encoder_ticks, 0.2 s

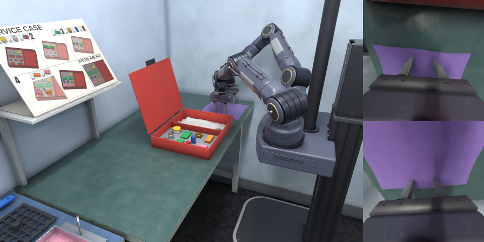R joints 44 44 22 92 -57 47 -78, 455 -451 19, 0 -12 -99, 100 -2 0, 50. L joints -45 88 3 43 -18 65 144, 457 -256 19, 0 0 -100, 100 -2 0, 50. Torso joints 484. Base. Camera 7 1180 657, 40 -81 -42, -90 -43 -3
2550,2548,2293,3092,1401,2585,1159,50,1532,3055,2077,2533,1842,2786,3690,50,484,0,0,2048

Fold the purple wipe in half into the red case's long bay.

2550,2558,2287,3089,1395,2577,1163,50,1535,3066,2076,2526,1842,2780,3689,50,484,0,0,2048
